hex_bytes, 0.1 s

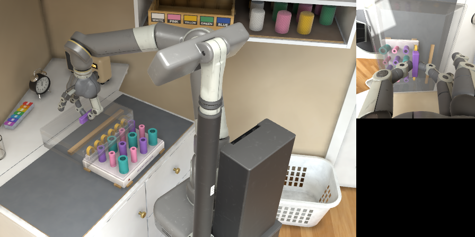R -322 905 1159, -7 100 5, -84 -8 54, 9, tips 0 -18 175, 30 98 176, 0 15 178, -30 98 175. Base. Camera 1986, 1 62 78, 100 -1 0

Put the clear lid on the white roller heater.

709763810800800800FFF800800800800800800800800800800800800800800800
